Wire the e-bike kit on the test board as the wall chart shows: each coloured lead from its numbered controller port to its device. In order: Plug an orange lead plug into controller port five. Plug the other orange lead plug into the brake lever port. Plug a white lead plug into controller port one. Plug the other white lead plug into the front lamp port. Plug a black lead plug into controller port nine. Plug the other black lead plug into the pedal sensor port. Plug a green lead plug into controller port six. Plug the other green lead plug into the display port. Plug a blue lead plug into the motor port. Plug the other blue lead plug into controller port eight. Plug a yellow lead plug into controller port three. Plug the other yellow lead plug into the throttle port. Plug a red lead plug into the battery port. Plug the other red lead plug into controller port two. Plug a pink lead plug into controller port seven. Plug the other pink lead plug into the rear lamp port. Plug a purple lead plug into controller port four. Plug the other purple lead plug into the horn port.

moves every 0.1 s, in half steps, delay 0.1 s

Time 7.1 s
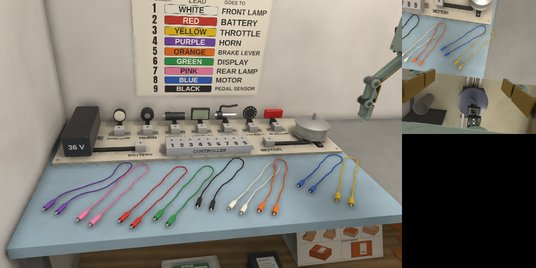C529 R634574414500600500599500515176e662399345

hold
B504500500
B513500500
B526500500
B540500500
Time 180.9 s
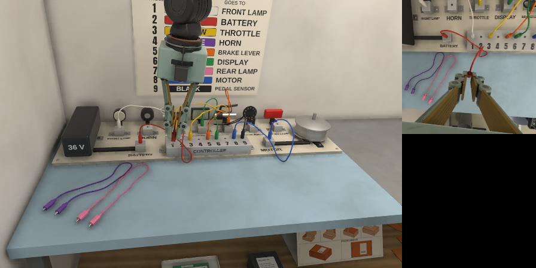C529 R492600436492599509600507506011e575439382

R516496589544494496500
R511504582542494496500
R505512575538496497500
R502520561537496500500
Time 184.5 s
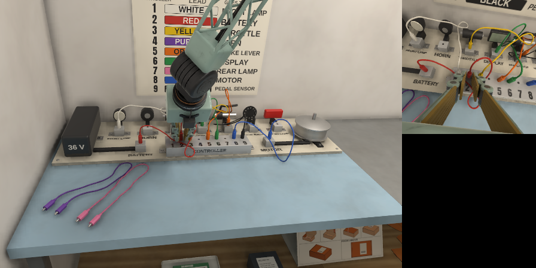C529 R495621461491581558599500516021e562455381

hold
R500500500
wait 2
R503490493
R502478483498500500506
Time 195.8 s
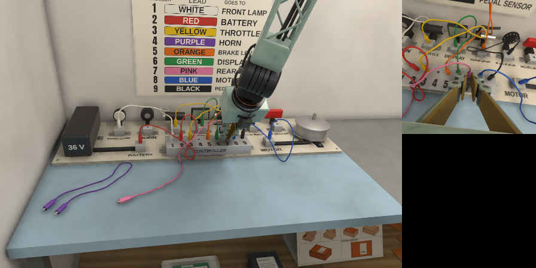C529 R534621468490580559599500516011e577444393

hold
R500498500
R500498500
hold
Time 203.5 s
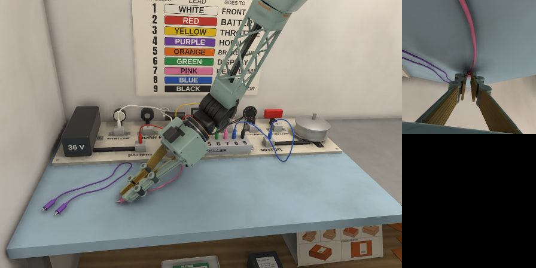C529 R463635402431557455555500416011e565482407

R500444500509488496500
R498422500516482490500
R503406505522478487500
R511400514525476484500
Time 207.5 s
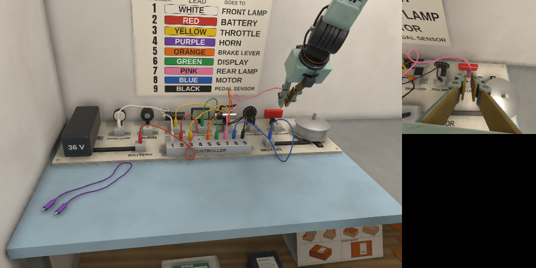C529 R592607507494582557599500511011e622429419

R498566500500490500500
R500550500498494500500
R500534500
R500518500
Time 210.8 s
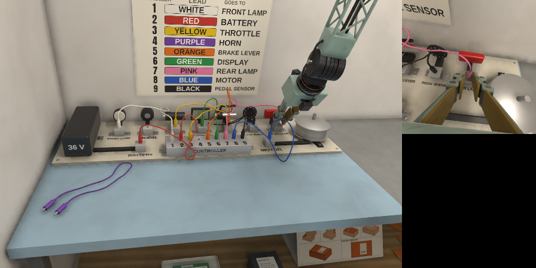C529 R592623506491582557599500516021e618441428

R505436466494504501500
R505422458492506500500
R499418453490506500500
R486426450488506501500
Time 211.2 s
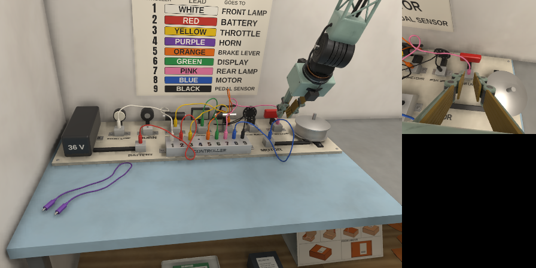C529 R593608499492583554599501513027e622425416

R476436450490506500500
R464452451490506500500
R452468452490506500500
R444478453490506500500
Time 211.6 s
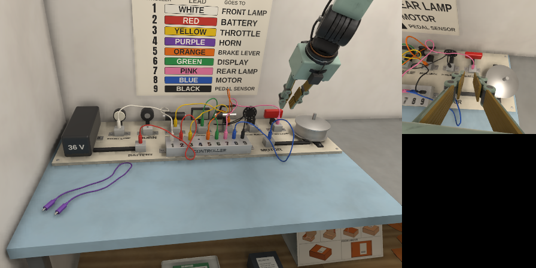C529 R587596489493587549600503509027e622416404

R436486453490506500500
R432492454490506500500
R428498455490504500500
R422500454490504500500
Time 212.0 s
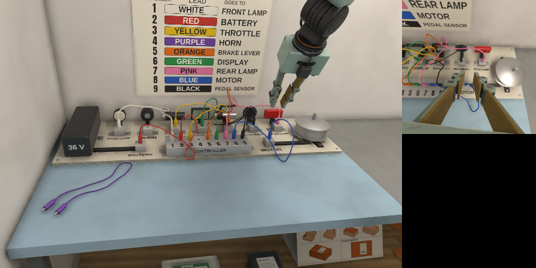C529 R576593480495589545600504504027e617414399

R421498451490506502500
R414498448490506502500
R407502445490506502500
R403504442488506503500
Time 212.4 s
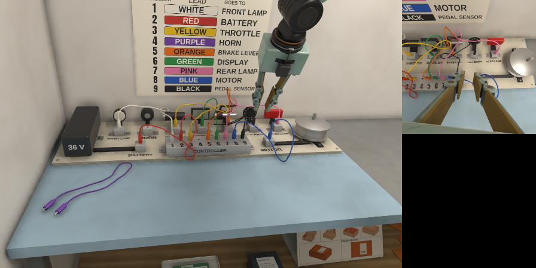C529 R559593471496592540600504500027e608416392

R400508441488506503500
R402510440486506503500
R402514440487506505500
R403514442489508505500
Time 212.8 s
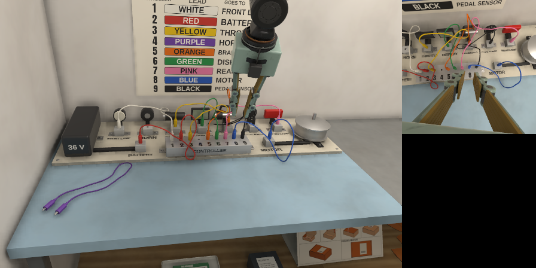C529 R539594459498594533600504494027e597420386

R405516442489508505500
R403516442489506505500
R405516444489506505500
R403516444489506505500
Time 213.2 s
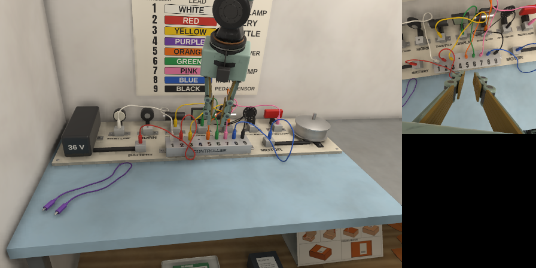C529 R517597445498597525599505488027e583429380

R403518442486506503500
R405516444486506503500
R403516442489506505500
R403516444489508507500
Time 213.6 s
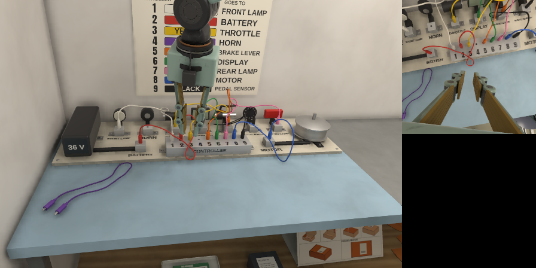C529 R497600433499599517598504482027e572438376

R405516444489508505500
R403516444489506505500
R405518444489506505500
R405518444489508507500
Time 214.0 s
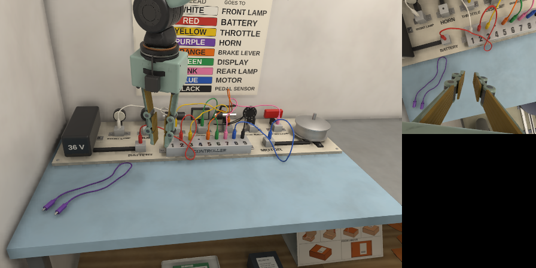C529 R476603421499600510597503477027e561450372

R403518446489508507500
R403516444489506505500
R405516444489506505500
R403518446489508507500
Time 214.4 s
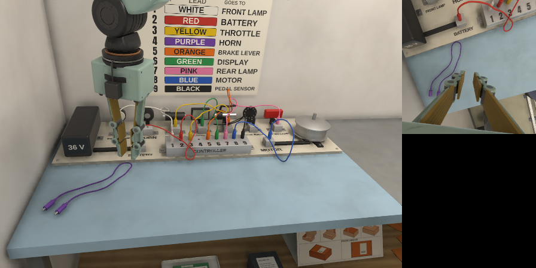C529 R457606409498600502596502471027e551464368

R403518446489508507500
R403520446489508505500
R405520446487508505500
R411526451489508507500
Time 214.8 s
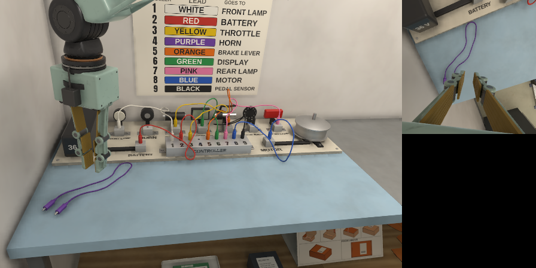C529 R439609399497600496594501467027e544478366

R418534457489508507500
R437546467489508507500
R461560482489508507500
R483554496491506506500
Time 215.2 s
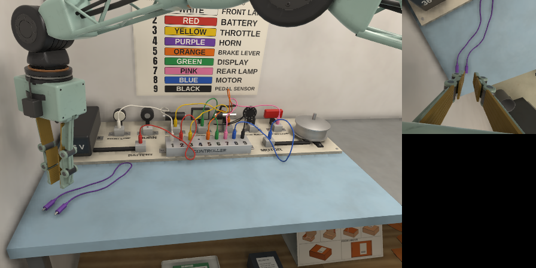C529 R422617388496599488592499461027e535507363

R493538506493504506500
R497522507
R501510506499502502500
hold
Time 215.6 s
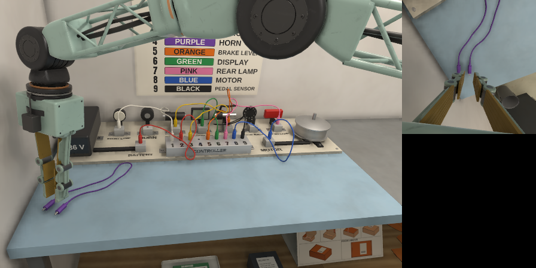C529 R421623388494599484591499459027e535512365

hold
hold
hold
R500518500500502500500
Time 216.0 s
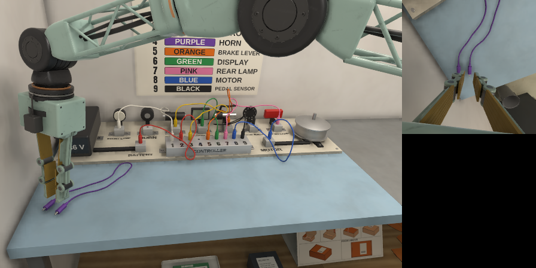C529 R421624388493598484591500459027e535511365

R500536500500504500500
R501552498500506500500
R501548498
R502534500500504502500
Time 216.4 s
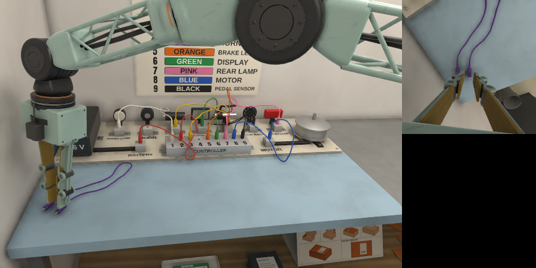C529 R421630388493598484590499457027e534514365

R499520502
R500508500
hold
hold
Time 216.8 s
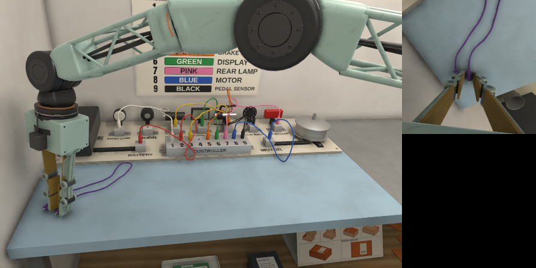C529 R421635388492598484589500455027e534516365

R500502500500500500474
hold
hold
hold
